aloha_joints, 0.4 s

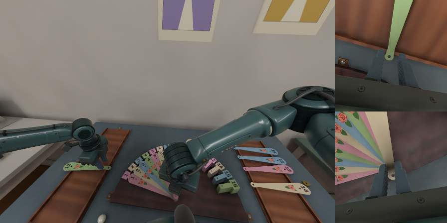R joints 98 11 -109 124 -101 77 -50, 305 -8 98, 17 -5 -98, -27 -96 0, 14. L joints 90 74 -109 117 81 -73 139, 370 336 59, 0 0 -100, 100 7 0, 25. Torso joints 388. Base. Camera 117 11 535, 82 9 -56, 11 -99 0
[1.569, 1.296, -1.902, 2.050, 1.413, -1.279, 2.417, 0.22, 1.719, 0.188, -1.905, 2.156, -1.767, 1.348, -0.876, 0.12, 0.388, 0.000, 0.000, 0.000]

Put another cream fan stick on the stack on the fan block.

[1.549, 1.288, -1.908, 2.043, 1.395, -1.257, 2.421, 0.22, 1.704, 0.171, -1.918, 2.152, -1.790, 1.342, -0.866, 0.00, 0.388, 0.000, 0.000, 0.000]
